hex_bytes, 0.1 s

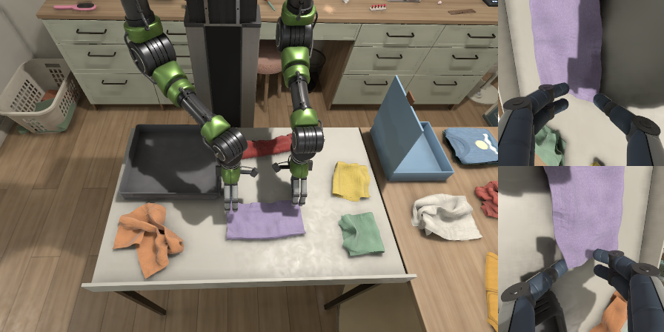R -30 829 403, 2 84 -55, 3 -55 -84, 32, tips 0 -25 145, 12 24 146, -12 24 146. L 181 830 428, 1 84 -55, -2 55 84, 31, tips 0 25 146, 12 -24 147, -12 -23 146. Base. Camera 868, 3 83 55, 100 -3 0

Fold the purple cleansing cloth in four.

800800800800800800BE6800800800800800800800800800800800800800800800BE7800800800800800800800800800800800800
